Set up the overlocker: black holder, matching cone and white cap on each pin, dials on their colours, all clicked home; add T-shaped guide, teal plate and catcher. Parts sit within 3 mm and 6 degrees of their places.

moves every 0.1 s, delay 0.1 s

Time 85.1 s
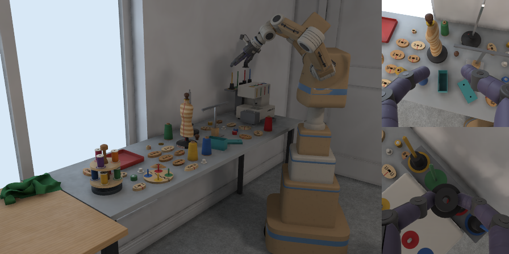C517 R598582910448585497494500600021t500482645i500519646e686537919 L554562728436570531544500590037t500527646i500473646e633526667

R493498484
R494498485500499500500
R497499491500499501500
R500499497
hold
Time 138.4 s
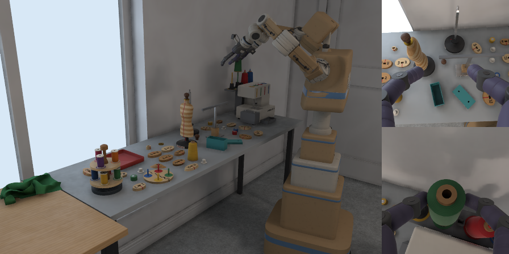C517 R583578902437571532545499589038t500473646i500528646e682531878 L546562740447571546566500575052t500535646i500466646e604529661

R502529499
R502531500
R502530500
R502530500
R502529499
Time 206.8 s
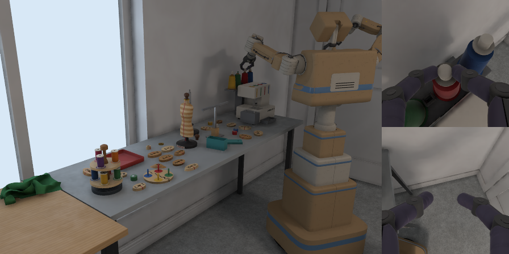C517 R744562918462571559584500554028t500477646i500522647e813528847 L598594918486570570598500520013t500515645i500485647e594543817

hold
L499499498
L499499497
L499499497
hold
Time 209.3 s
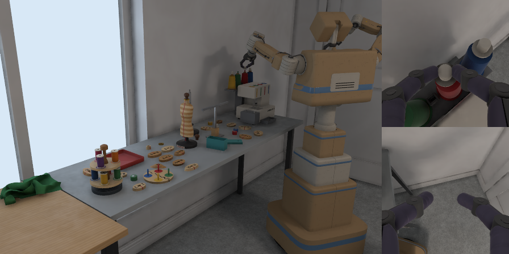C517 R744562918462571559584500554028t500477646i500522647e813528847 L598591919484571568598503519013t500515646i500485647e596541817

L500507498
L500507498
L499504498
hold
hold
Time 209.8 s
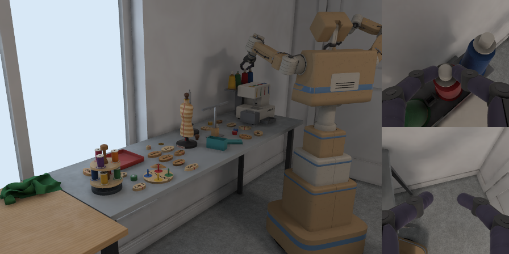C517 R744562918462571559584500554028t500477646i500522647e813528847 L598594919484571569598503519013t500515646i500486646e595543818

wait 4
L499499498
hold
hold
L499502498t500490496i500514494
L499505498t500488495i500517493
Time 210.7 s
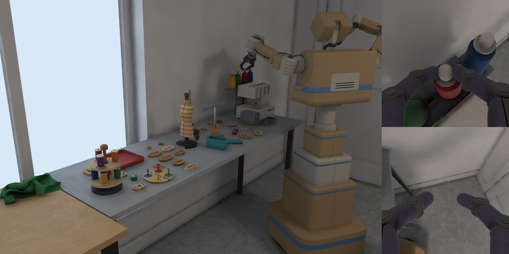C517 R744562918462571559584500554028t500477646i500522647e813528847 L598595919484571569598503519013t500515646i500486646e595543818

L499509498t500487495i500519492
L498513499t500485493i500523489
L498516499t500482492i500526487
L498519499t500480490i500530484
L498519499t500477489i500533482
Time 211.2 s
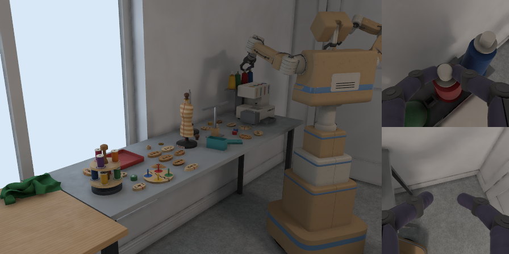C517 R744561917462571559584500554028t500477646i500522647e813528847 L598596919484569570598503520012t500514645i500486646e594545818

Lt500475487i500536479
L498500500500500500500
hold
hold
hold
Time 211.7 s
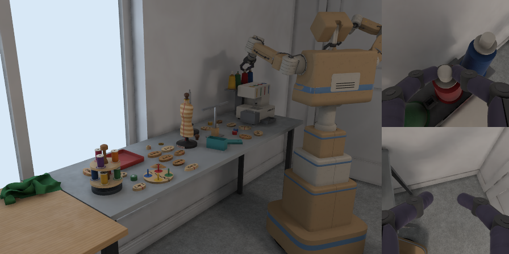C517 R744562918462571559584500554028t500477646i500522647e812528848 L598596919484569571598503519011t500514645i500486645e594545817

hold
L500501497498500500500
L500501497497500499500
L500500497
L499499497499500500500
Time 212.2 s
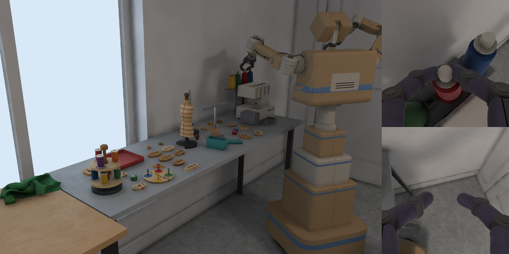C517 R744562918462571559584500554028t500477646i500522647e813528847 L598596919484570569598503520011t500514645i500486645e595544818

L499499498
L499499498
hold
Lt500478488i500532482
Lt500483492i500525488
Lt500494498i500509497
Lt500501500i500499500
Lt500503500i500497500
Lt500504500i500495500
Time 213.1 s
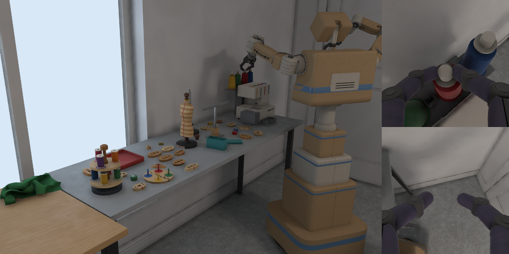C517 R744561918462571559584500554028t500477646i500522647e813528847 L598595919484571569598503520014t500515646i500485646e595544818

Lt500505500i500494500
Lt500506500
Lt500503500
L500496498i500498501
L500486498
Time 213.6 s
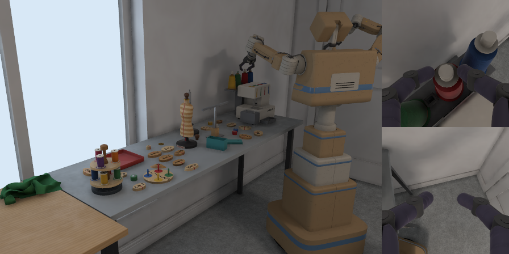C517 R744562918462571559584500554028t500477646i500522647e813528847 L598596919484571569598503520027t500523646i500479646e595544818

L500474497500499500500
L497465491499497500500
L493462483498495499500
L487470471498493499500
L481482460498493499500
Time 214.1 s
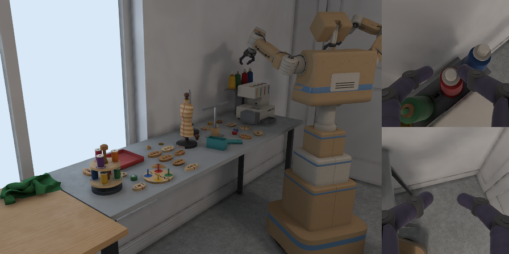C517 R744562918462571559584500554028t500477646i500522647e813528847 L597584917482572567597503522028t500522646i500478647e598536816

L477494454498492499500
L477504453498491499500e475496473
L478512453498491499500e478494470
L479518455497491499500e483492471
L480524456497490499500e485497474
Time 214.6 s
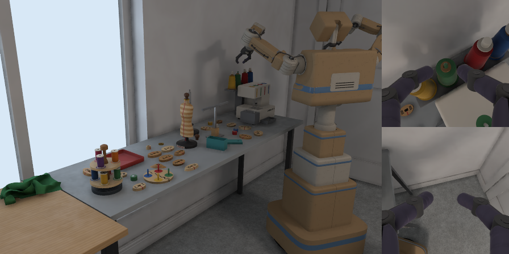C517 R744561918462571559584500554028t500477646i500522647e813528847 L586579895474574562593502536028t500522646i500478647e584531800

L481527458497490498500e484505479
L482531461497490498500e485511484
L483533465498490498500e489508486
L485536467498490498500e490509489
L486537467497490498500
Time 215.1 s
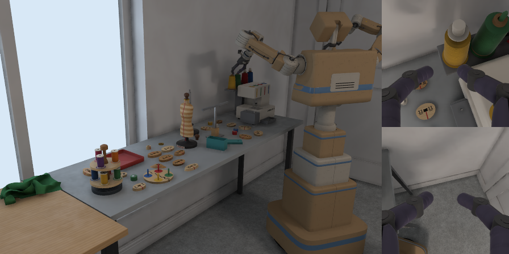C517 R744562918462571559584500554028t500477646i500522647e813528847 L575596870464577553584502555028t500522646i500478647e576534787

L486539469497490498500
L486541470498489498500
L487541472498490498500
L488542473498490498500
L488543474499490498500
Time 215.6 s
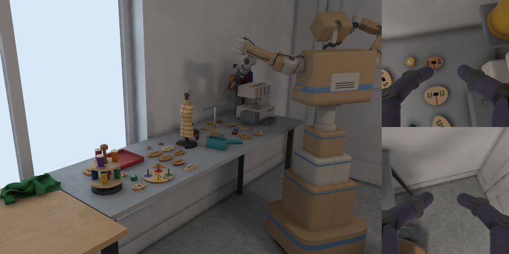C517 R744561918462571559584500554028t500477646i500522647e813528847 L567619854458580542572501570028t500522646i500478647e569543783

L487543475499490499500
L487542476499491498500
L486542477499492498500e492531492
L484544478499492498500e492536488
L482543482499492498500e496533489
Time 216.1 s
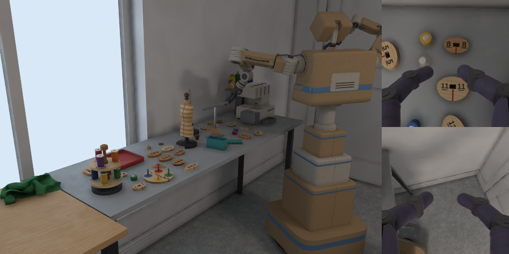C517 R744562918462571559584500554028t500477646i500522647e813528847 L559644840454583532558501582028t500522646i500478647e565558780

L479544485499492498500e497527493
L478540489500493499500
L480533496500495499500
L484523502501497499500
L492510503501498500500
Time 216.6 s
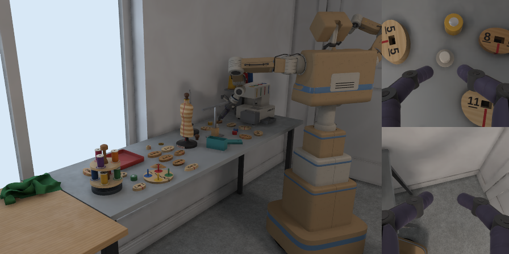C517 R744561917462571559584500554028t500477646i500522647e813528847 L548667833453585523546501589028t500522646i500478647e564571777

L498502500
hold
hold
hold
hold
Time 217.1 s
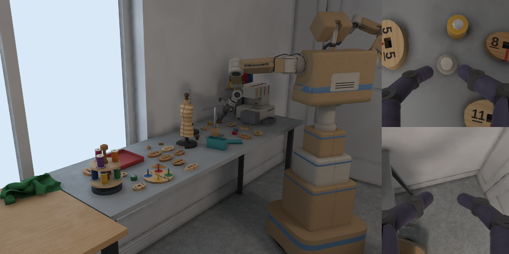C517 R744561917462571559584500554028t500477646i500522647e813528847 L545670834452585523544500590028t500522646i500478647e564573778

L501498500
L502498501
hold
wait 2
L498506500t500504501i500497500
L495514501
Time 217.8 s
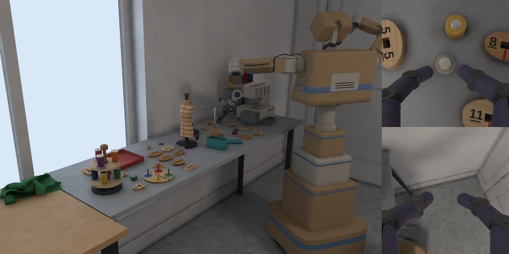C517 R744561918462571559584500554028t500477646i500522647e813528847 L546670834452585523544500590028t500522646i500478647e564573779

L494515502t500503500
L494514502e502512503
L497507501
L499501499
hold
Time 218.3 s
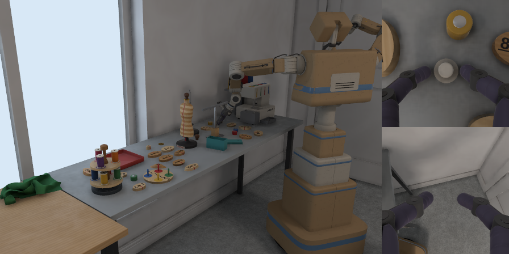C517 R744562918462571559584500554028t500477646i500522647e813528847 L543678835452585523544501590035t500526646i500475647e565578781

hold
Lt500495500i500505500
hold
Li500505500
Lt500495500i500506500
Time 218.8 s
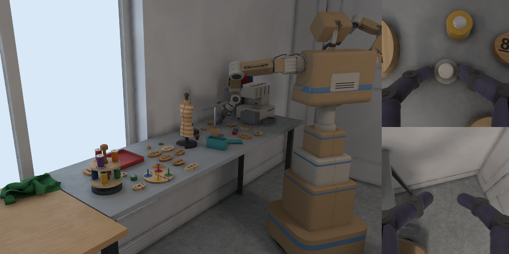C517 R744561918462571559584500554028t500477646i500522647e813528847 L542678835452585523544500590028t500522646i500478647e565578781

Li500505500
Lt500496500i500506500
Lt500496500i500506500
Lt500496500i500506500
Lt500497499i500506498
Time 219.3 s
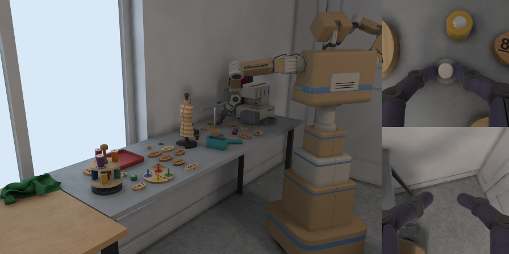C517 R744561918462571559584500554028t500477646i500522647e813528847 L542677835452585523544500590016t500517646i500484648e565578780

Lt500492496i500514493
Lt500486494i500522489
Lt500485493i500523488
L501497500500501500500t500486494
L501486500
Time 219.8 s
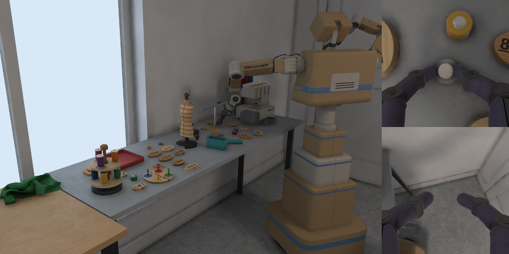C517 R744561918462571559584500554028t500477646i500522647e813528847 L543677836452585523544500590015t500516645i500485647e565578781

L503473501500502500500
L509462506500506500500
L515455512500509500500
L519452516500510500500
L521453518499511500500
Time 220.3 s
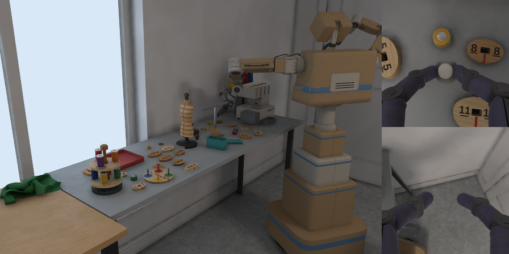C517 R744561917462571559584500554028t500477646i500522647e813528847 L547660840455585529554500584015t500516645i500485647e564571776

L522454519499512500500
L523454520500513500500
L524454521500513500500
L524456521499513500500
L525455521499514500500e506477513
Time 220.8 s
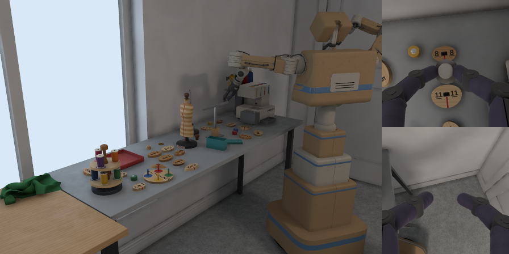C517 R744561917462571559584500554028t500477646i500522647e813528847 L560635851463585538572500569014t500516645i500485647e564562777

L524456521500514500500e507474511
L523456522500514500500e509471511
L524456523500514500500e512468512
L523457524500513499500e514471514
L522458525500513499500
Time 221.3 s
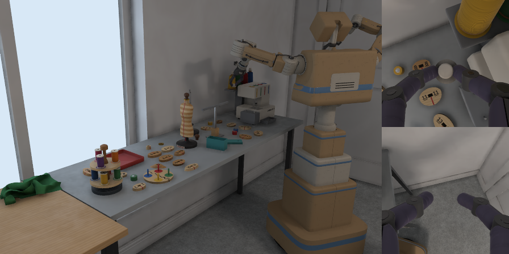C517 R744562918462571559584500554028t500477646i500522647e813528847 L573611864474585546588501548014t500516645i500485647e569547783

L522458527500513500500
L521460530500512500500e521474520
L518463534501511500500e525475523
L514468537501511500500e526482526
L508480534500508500500
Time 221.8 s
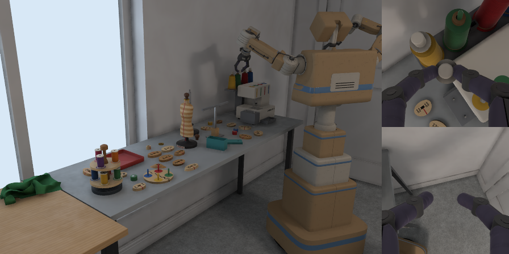C517 R744561918462571559584500554028t500477646i500522647e813528847 L583592879485585550596500528014t500516645i500485647e579533793

L502489528501506500500
L499495515
L499498503
hold
L500499498
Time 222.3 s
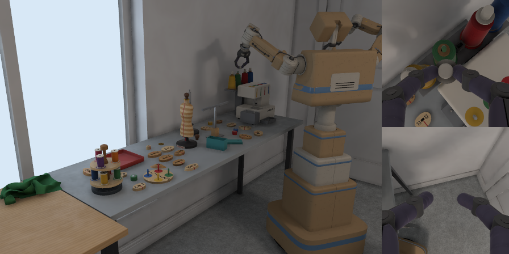C517 R744562918462571559584500554028t500477646i500522647e813528847 L585586892490585552598500519014t500516645i500485647e586531802

L500499500
L498501509499500501500
L495503518498500502500
L495504519498500502500
L497505515499500502500
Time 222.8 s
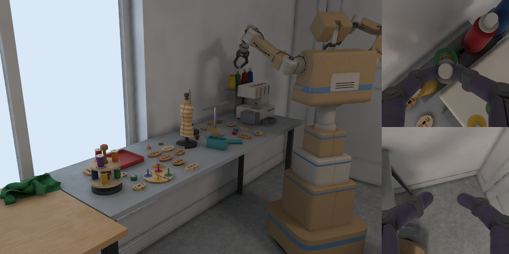C517 R744562918462571559584500554028t500477646i500522647e813528847 L584588897489586550598502519014t500516645i500485647e590531807

L498507509
L499508503500500501500
L499508500
L500507499
L500507499
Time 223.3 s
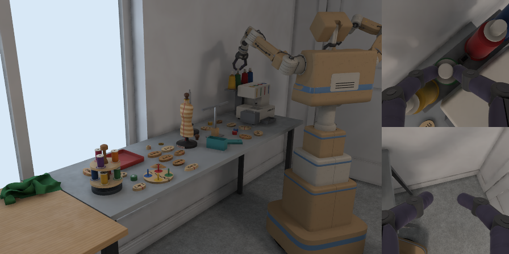C517 R744561918462571559584500554028t500477646i500522647e813528847 L583592901487586549598504519014t500516645i500485647e595534812

L500507498
hold
L500500498
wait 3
L500499498
L499499497
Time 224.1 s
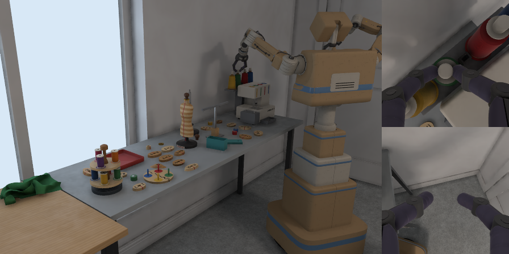C517 R744562918462571559584500554028t500477646i500522647e813528847 L583595901487586549598504519014t500515645i500485647e593535812

hold
hold
L500502497t500484493i500527486
L500506497t500477488i500536478
L500509498t500476488i500537477
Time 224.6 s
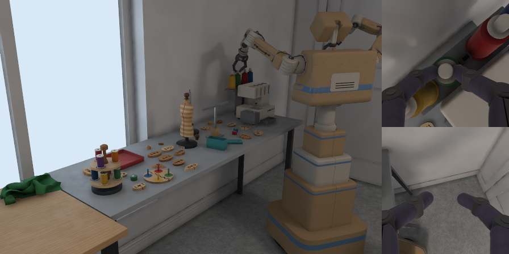C517 R744562918462571559584500554028t500477646i500522647e813528847 L583595901487586549598504519014t500516645i500485647e593535812

L500513498t500476487i500538476
L499517498
L499520499
L498520498
L498520498
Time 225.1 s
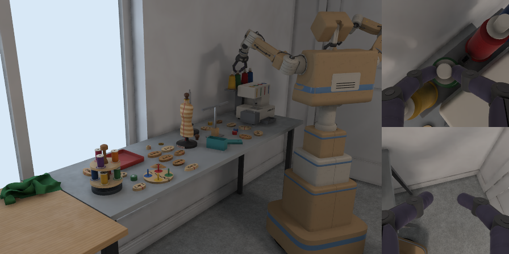C517 R744561917462571559584500554028t500477646i500522647e812528847 L583596902486585551598504519015t500514644i500483647e592536812

L498500500500500500500
hold
hold
hold
hold
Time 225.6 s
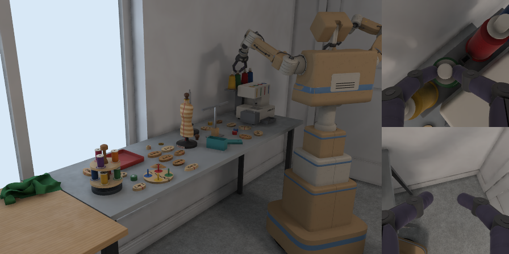C517 R744562918462571559584500554028t500477646i500522647e812528847 L583596902486585551598504519015t500515644i500484647e592536811

L499500499
L500500498
hold
L500500498499500499500
L500500497498500499500
